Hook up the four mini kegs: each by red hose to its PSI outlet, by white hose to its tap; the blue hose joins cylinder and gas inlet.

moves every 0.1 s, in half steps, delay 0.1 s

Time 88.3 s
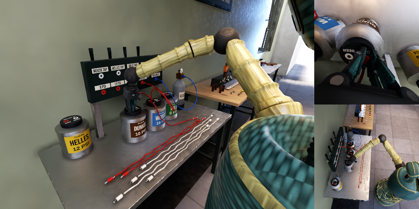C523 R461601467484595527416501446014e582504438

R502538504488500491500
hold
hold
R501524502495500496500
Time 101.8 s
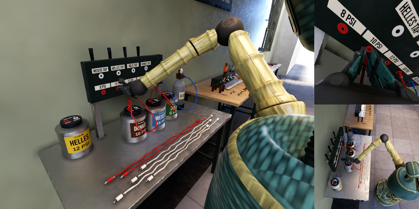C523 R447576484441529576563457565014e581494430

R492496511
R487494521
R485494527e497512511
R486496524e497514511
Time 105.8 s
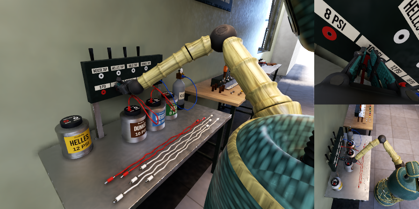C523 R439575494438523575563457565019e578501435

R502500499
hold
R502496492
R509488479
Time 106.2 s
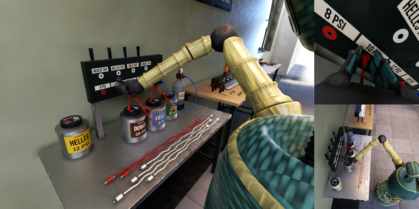C523 R440575494438523575563457565032e578501435

R523476462
R538468449e540468485
R556464435498504501500e550458479
R570466427496510500500e550448466
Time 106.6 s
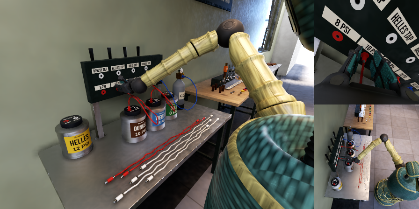C523 R446570485438523575563458565032e583496432

R580472417490522499500e535440448
R590478414484536500500e521436438
R595484411479550500500e502436428
R598490412478558498500e487440427
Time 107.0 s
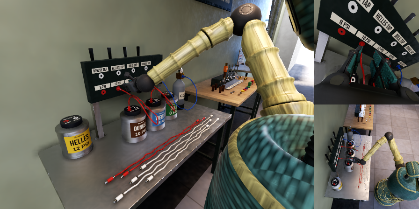C523 R464564467453529584575463555032e591484423

R598494409477562496500e484448429
R598492409479560495500e484454434
R598492409481558495500e487462439
R600492408484558495500e490466444
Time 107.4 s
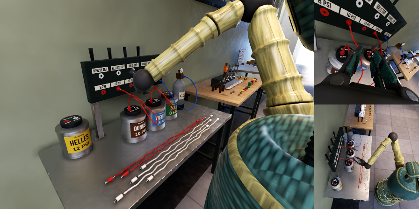C523 R485563448491543590592469524032e590473408

R600492408488556495500e492470448
R598492409490552494500e495472450
R597494415493550495500e498474455
R595500427494548494500e499480462
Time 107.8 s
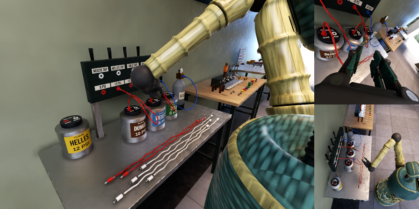C523 R506561428525550583594467491032e590466397

R588516461499544494500e499490478
R581532498502538495500e496502500
R575550541505536497500e490512524
R570562569506532499500e486522542
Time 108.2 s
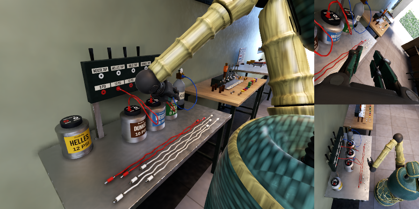C523 R524566422549549572587464465032e590464393

R568570581508528498500e487530551
R566572587511524499500e486536553
R567572589513520499500e489538554
R567572589514518501500e492538555
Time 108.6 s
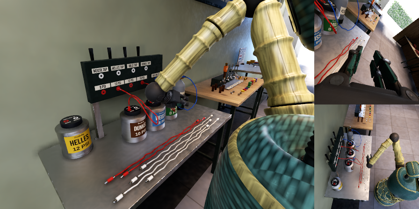C523 R539580440564544564577467446032e588469403

R564572588515514503500e496540555
R564572588515510503500e499542556
R565572590515506503500e504544557
R564570588516504505500e508544555
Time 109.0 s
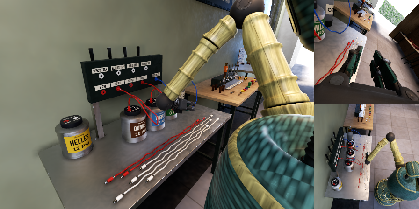C523 R554596459569538561572474435032e587478415

R565572590515502506500e512548555
R565572590515500506500e515550556
R565572590514498508500e518552554
R563572589514496508500e523552554
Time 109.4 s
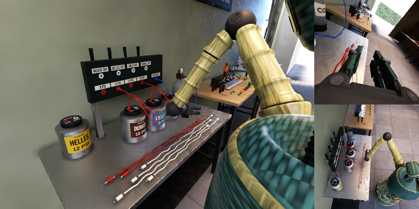C523 R568611478569533564571484431032e590488427

R564572588513494507500e526554552
R563572589511494508500e530556550
R557572590509492509500e528556546
R545568589509492509524e522558545
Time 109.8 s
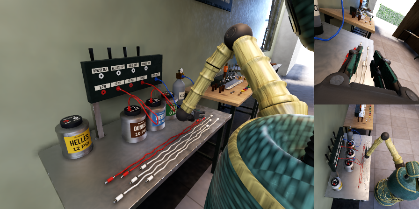C523 R582626496566531569573494432032e595500438

R519566588507494508500e505562543
R493562586505494504500e487564539
R476556577e474560532
R474548560e473554526
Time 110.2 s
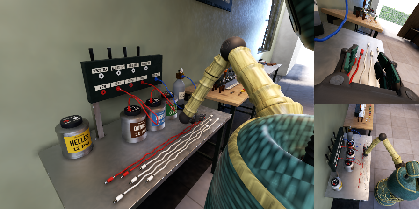C523 R585640515562531572576500435056e596513447

R483534539
R494524522
hold
R498502501
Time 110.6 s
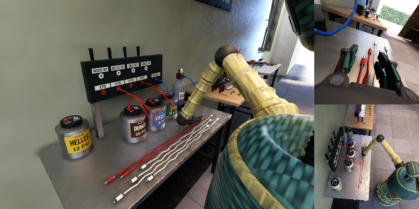C523 R583648522562531572576500435056e592522451

hold
hold
R505508509500506500464
R510514518500510500500
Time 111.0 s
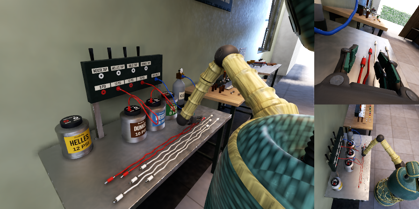C523 R583648523562531572576500435056e592522451

R511518519500508500500
R508516514
R500508512501496502500
R491504509500492500500e504504503
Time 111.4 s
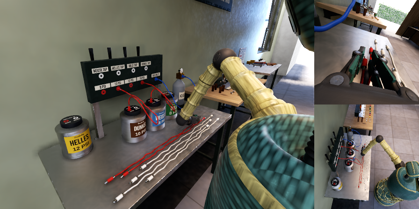C523 R585651526565531570573500432020e591526453

R492510507500494500500
R496518502
hold
R499502498
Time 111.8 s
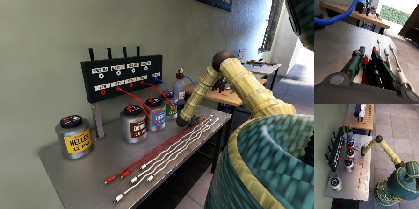C523 R584654528563531572575500434020e591528454

R500502500500500500480
hold
hold
hold
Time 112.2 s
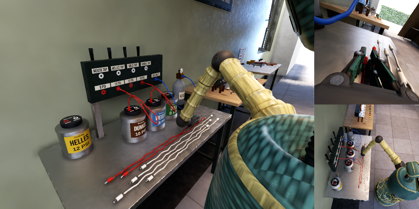C523 R584654528563530572575500434014e590528454

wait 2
R499492498
R502480492
R512466475e525466488
R521458452e534454483
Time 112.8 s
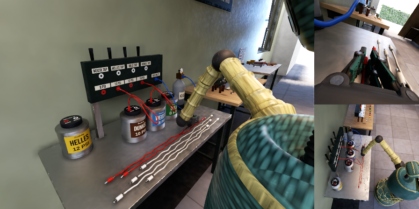C523 R584652527562531572575500434014e591526453

R536460425500500500500e537448480
R546466406e538448477
R547460403496506502500e546444472
R540446416489512504500e556436465
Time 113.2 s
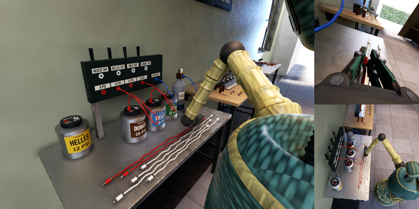C523 R591644512562531572576501435014e599516449

R525420443482522508500e570424452
R512398468475532512500e578422443
R500380488474542515500e578430443
R494372501475548516500e566446450
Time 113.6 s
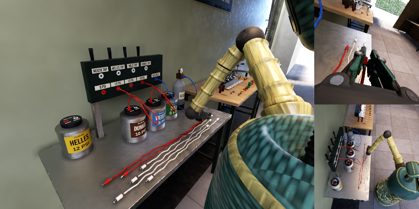C523 R597628499569543559566496425014e613500438

R491368505480552518500e550460459
R489364506487556518500e538468465
R489364504495558521500e529474470
R485368506502558524500e522478474
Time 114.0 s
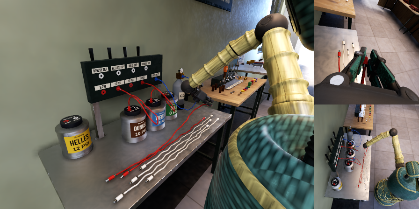C523 R595601500577559524536492407014e626490429

R474382515510558526500e510484481
R455400527517558532500e498492492
R431428545522556536500e483504507
R411452558525552541500e474512519
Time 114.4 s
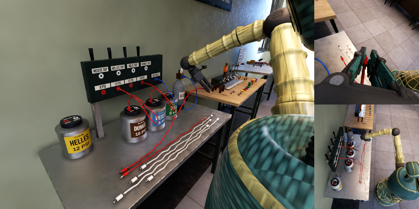C523 R590576503567574498495501400014e629487424

R395470567528548546500e474518523
R387476572531542552500e485522522
R385478573534536557500e500524521
R386478575532532562500e511524519
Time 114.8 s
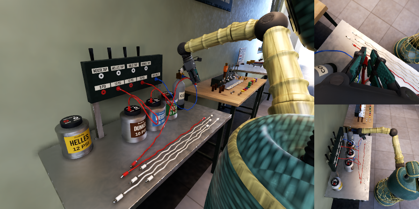C523 R569568517538592495458512410014e623491429

R388480574529526564500e521528521
R391490572526520563500e525534525
R407516563521514555500e523538529
R425544551514510542500e516544532
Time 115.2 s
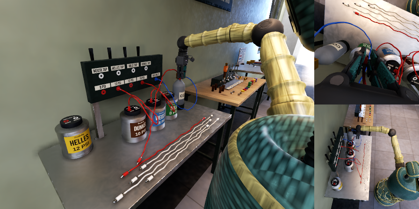C523 R545564533496599512436506423014e625496434

R444576540507506526500
R458596532505502513500
R463590532503500505500
R465566528
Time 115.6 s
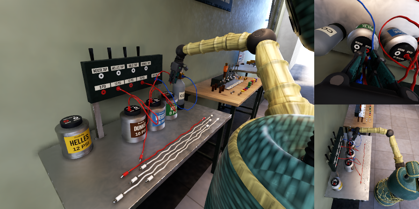C523 R533578542477595519432498427014e623505441

R470536524
R477516517
hold
R496500500
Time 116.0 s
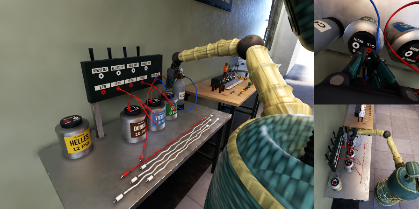C523 R527588548476595519432498427014e616511446

R499498498
hold
hold
hold
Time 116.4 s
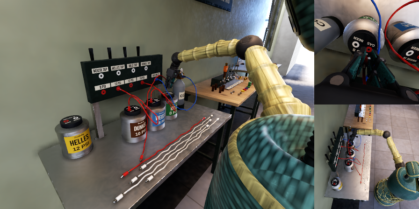C523 R526588548476595519432498427014e615511446

R497510495
R493522492
R492530490
R492528490e507512508
R496522493498500501500e507512508
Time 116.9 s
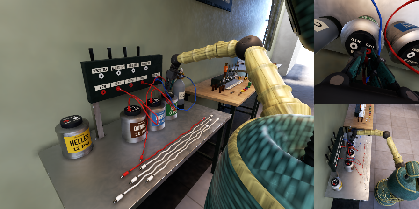C523 R525592547476595519432498427014e615512446

R499516498
R499512498
R499508498
R499508498
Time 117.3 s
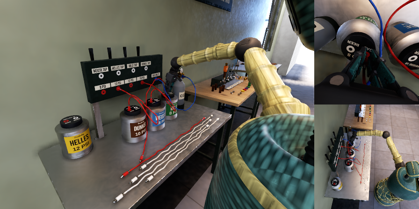C523 R525596547476595518432497427014e615514447

R499510498
R499508498
hold
hold
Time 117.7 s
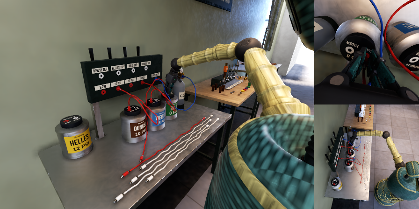C523 R524598547475595519432497427014e616514447

R500516500
R500528500496500497500
R503536501494500494500
R503540501
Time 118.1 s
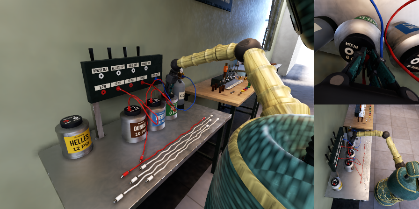C523 R524599547476595518432497427014e615515448

R503546501494500494500
R504542503493500492500
R504542503490500490500
R504542503486500487500
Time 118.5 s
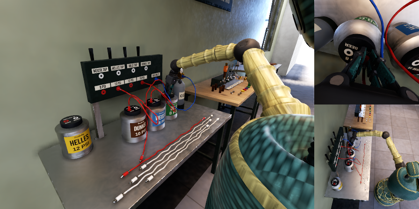C523 R524601547477595519432498427014e614515448

hold
R503542501491500491500
hold
hold
R503526501495500496500
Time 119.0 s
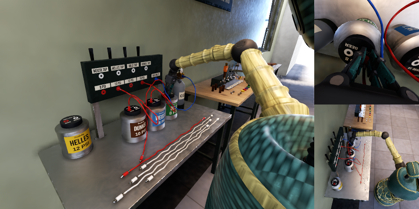C523 R524600547479597516432498427014e611516449

R500512500497500499500
R500502500
R500496500500500500500
hold
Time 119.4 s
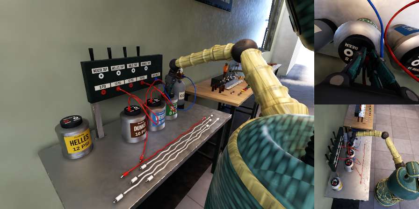C523 R524600547479597516432497427014e612515448

R499496498501500502518
hold
hold
hold
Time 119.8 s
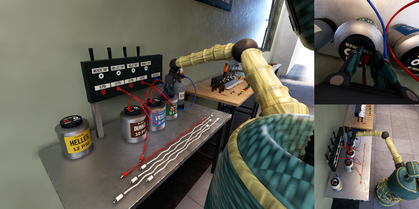C523 R524600547479596516432497426032e612515448

R499498498
R504490495
R510478490e517490493
R519456480e529480486
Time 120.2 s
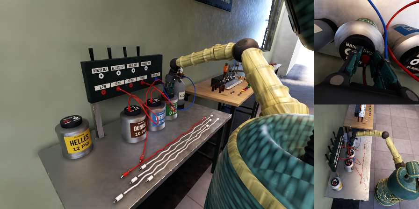C523 R525599546479596516432497426032e613514448

R525434475e536468478
R529410470e538458470
R532398466498502496500e536454466
R540398462496504489500e524450461
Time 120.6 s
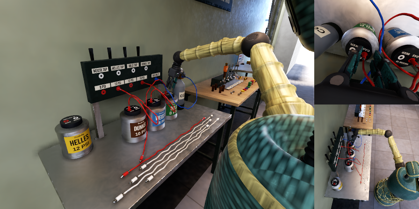C523 R531583541479596516432497427032e620508443

R552412453493508479500e507446459
R568438437487516464500e487442455
R583460422481524449500e467438452
R596480413479530441500e456440453
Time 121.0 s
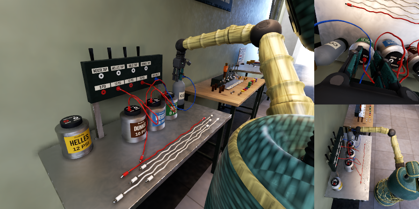C523 R543567529498599511426506433032e623496434

R603490409480536438500e454446454
R605494405481538442500e463452454
R604492406485538449500e475456454
R603492404489538456500e491460455
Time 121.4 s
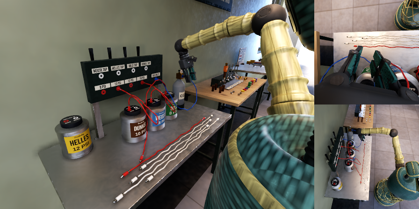C523 R565565510538592492418530451032e616484424

R596494406493538463500e503464455
R574506407493538472500e504468461
R543520408496538480500e500476470
R499538411496538489500e488484482
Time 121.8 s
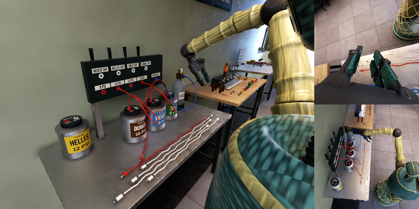C523 R583566489554580475416547472032e617476414

R462554411496536497500e477492492
R438566413496534505500e478500501
R424574412497534511500e485504506
R420574414495536519500e500508512
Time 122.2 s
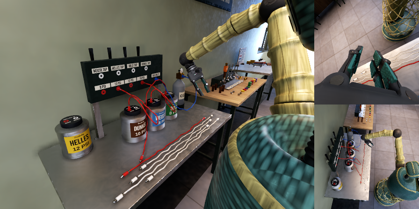C523 R574578471546580460412547493032e614473411

R418574413494536526500e515512515
R419574415491534530500e529518520
R418574413489534534500e538524527
R418574413487534535500e545534537
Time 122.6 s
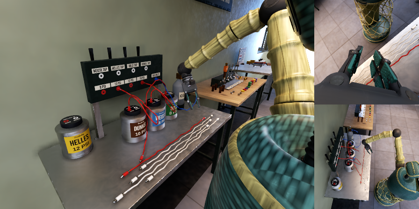C523 R557593453520583448406531513032e615476414

R418574413484534534500e550544545
R418574413481532536500
R417572416479532537500
R419572415475532534500
